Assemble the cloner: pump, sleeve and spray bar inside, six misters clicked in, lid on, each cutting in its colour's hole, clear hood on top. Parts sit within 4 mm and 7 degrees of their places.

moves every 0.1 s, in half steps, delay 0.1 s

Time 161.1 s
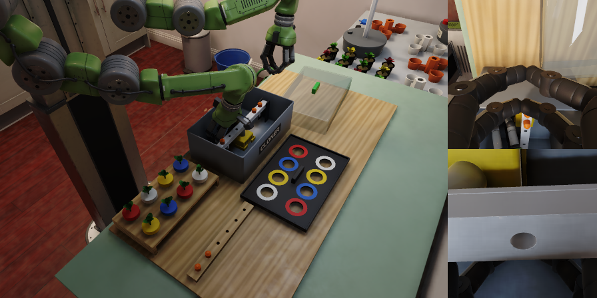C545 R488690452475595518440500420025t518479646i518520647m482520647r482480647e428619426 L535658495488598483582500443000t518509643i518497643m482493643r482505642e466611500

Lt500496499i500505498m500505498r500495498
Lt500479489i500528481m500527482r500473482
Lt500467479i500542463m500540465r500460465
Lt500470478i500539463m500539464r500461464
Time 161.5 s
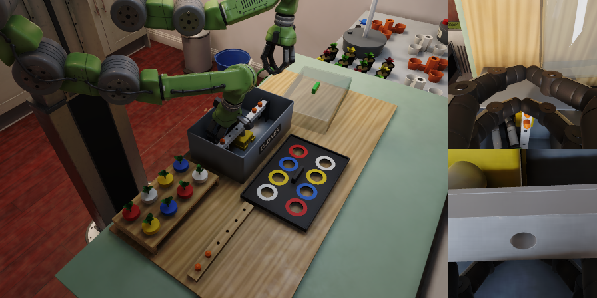C545 R488690452475595518440500420025t518479646i518520647m482520647r482480647e428619426 L535658495488598483582500443000t518508643i518498643m482494643r482504643e466611500

Lt500477484i500533473m500532475r500469475
Lt500483489i500526481m500525483r500476483
Lt500490494i500518489m500517490r500483490
Lt500496497i500509495m500509496r500491496
Ri500502500 Lt500503501i500499501m500500501r500500501
Lt500505502i500495503m500497503r500504503
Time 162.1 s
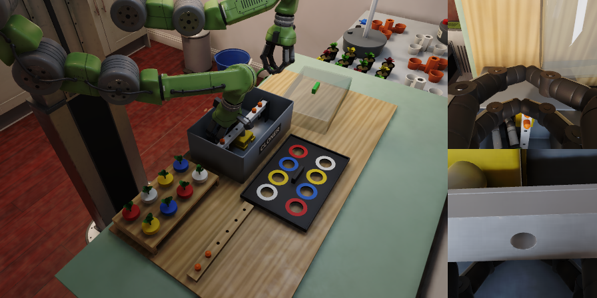C545 R488690452475595518440500420025t518479646i518520647m482520647r482480647e428619426 L535658495488598483582500443000t518509642i518497643m482493642r482505642e466611500

Ri500502501 Lr500503502
Lt500494498i500508496m500508496r500493496
Lt500478488i500530479m500529480r500472480
Lt500467478i500542461m500541463r500459463
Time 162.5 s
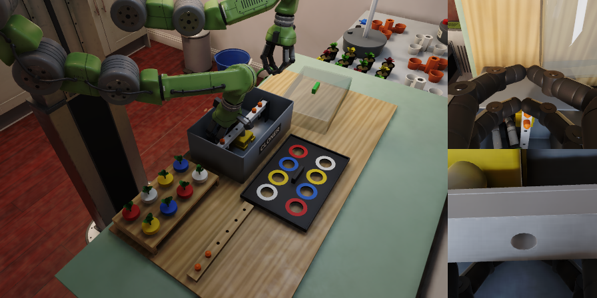C545 R488690452475595518441500420025t518479646i518520646m482520647r482480647e428619426 L535658495488598483582500443000t518509643i518497644m482493643r482505643e466611500

Lt500474483i500535470m500535472r500466472
Lt500481488i500528479m500527481r500474481
Lt500487493i500520487m500519489r500482489
Lt500494497i500511494m500511495r500490495
Lt500501500i500502499m500502500r500498500
Lt500505501i500496502m500496502r500503503
Lt500504501m500497502
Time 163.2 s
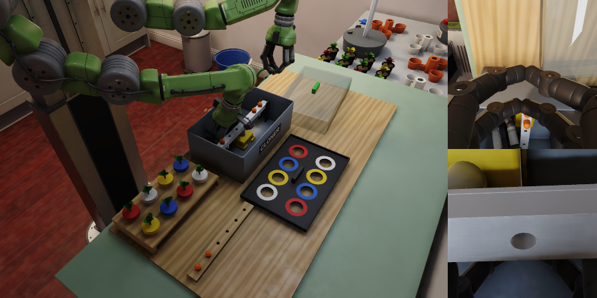C545 R488690452475595518441500420025t518479646i518520646m482520647r482480647e428619426 L535658495488598483582500443000t518508643i518497643m482494642r482505642e466611500

Li500497502
Lt500486494i500519489m500520489r500481489
Lt500472484i500537471m500538472r500463472
Lt500468477i500541460m500542461r500458461
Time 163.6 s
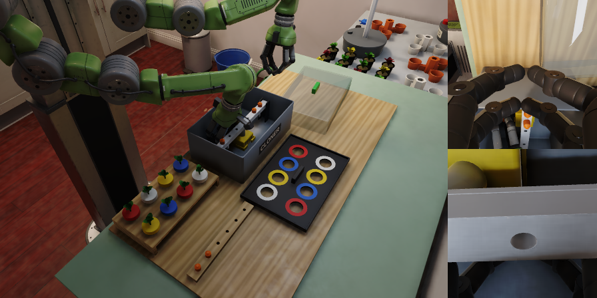C545 R488690452475595518441500420025t518479646i518520646m482520647r482480647e428619426 L535658495488598483582500443000t518509643i518497644m482493643r482505643e466611500

Ri500503501 Lt500475482i500535469m500536470r500464470
Lt500482488i500528478m500529479r500472479
Lt500489493i500521486m500521487r500479487
Lt500495497i500512493m500512493r500488493
Lt500501500i500503499m500504499r500497499
Lt500505502i500495503m500497502r500504502
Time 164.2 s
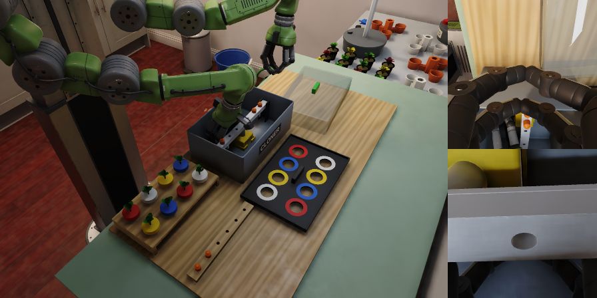C545 R488690452475595518441500420025t518479646i518520646m482520647r482480647e428619426 L535658495488598483582500443000t518508642i518497643m482494643r482504642e466611500

hold
Li500497502r500502501
Lt500486493i500519488m500519489r500480489
Lt500471483i500538470m500537472r500463472
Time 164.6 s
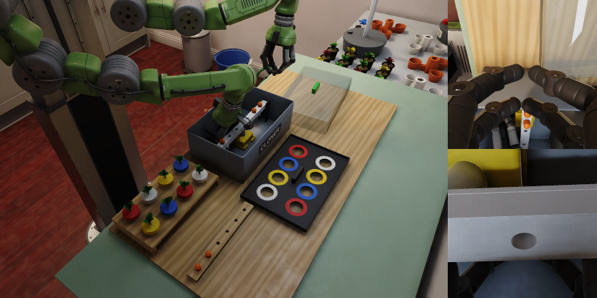C545 R488690452475595518441500420025t518479646i518520646m482520647r482480647e428619426 L535658495488598483582500443002t518512643i518494645m482492644r482507644e466611500

Lt500469478i500540461m500542462r500458462
Lt500476484i500534472m500535472r500466472
Lt500483489i500527480m500527481r500473481
Lt500490494i500519488m500519488r500481488
Lt500496497i500510494m500511494r500490494
Lt500502501i500501500m500502500r500499500
Lt500505502i500495503m500497502r500504502
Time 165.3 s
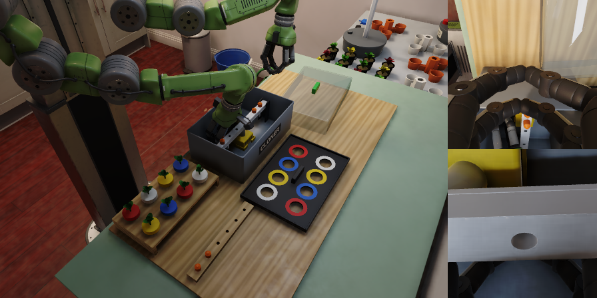C545 R488690452475595518441500420025t518479646i518520646m482520647r482480647e428619426 L535658495488598483582500443000t518508641i518498643m482494642r482504642e466611500

Lt500504502i500496503r500503502
Lt500496499i500506497m500507497r500493497
Lt500479489i500528480m500528481r500472481
Lt500468478i500541461m500541463r500459463
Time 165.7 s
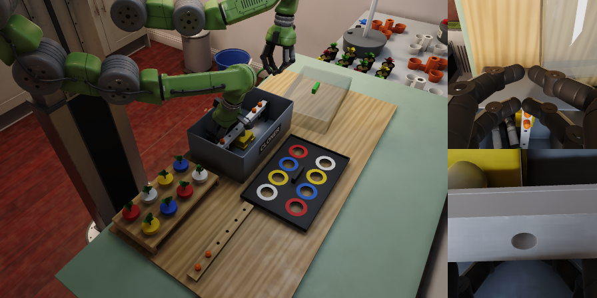C545 R488690452475595518441500420025t518479646i518520646m482520647r482480647e428619426 L535658495488598483582500443000t518511643i518495645m482492644r482506644e466611500

Lt500471480i500538465m500538466r500462465
Lt500478486i500531475m500531476r500469476
Lt500485490i500524483m500523484r500476484
Lt500491495i500516490m500516491r500484491
Lt500497499i500507497m500508497r500492497
Lt500503502i500498502m500499502r500501502
Lt500505502i500496503m500497503r500503503
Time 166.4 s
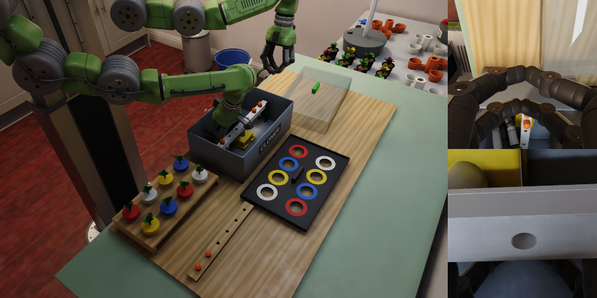C545 R488690452475595518441500420025t518479646i518520646m482520647r482480647e428619426 L535658495488598483582500443000t518508642i518498643m482494642r482504642e466611500

Ri500503502
Lt500494498i500508496m500508496r500493496
Lt500478489i500529480m500529481r500471480
Lt500467478i500542461m500541463r500459462
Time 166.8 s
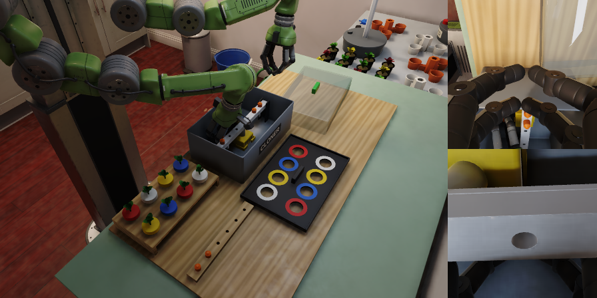C545 R488690452475595518441500420025t518479646i518520647m482520647r482480647e428619426 L535658495488598483582500443000t518511643i518496645m482492644r482506644e466611500

Ri500503501 Lt500474483i500535470m500535471r500465471
Lt500481488i500528479m500527480r500473480
Lt500488493i500521487m500519488r500481488
Lt500494497i500512494m500511495r500489495
Lt500501500i500502499m500502500r500498500
Lt500505501i500496502m500497502r500504502
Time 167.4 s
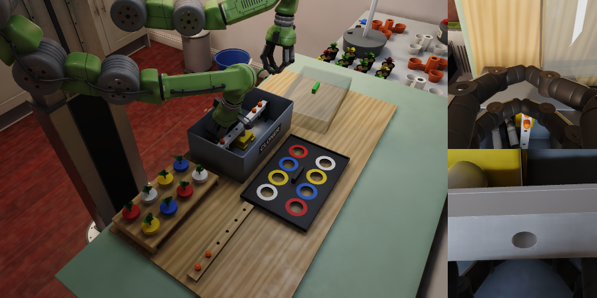C545 R488690452475595518441500420025t518479646i518520647m482520647r482480647e428619426 L535658495488598483582500443000t518508643i518497644m482494642r482505642e466611500

Lt500504501i500496502r500503502
Ri500503500 Lt500499499i500501499m500503499r500497499
Lt500482491i500524484m500525485r500475485
Lt500469480i500540465m500540467r500460466
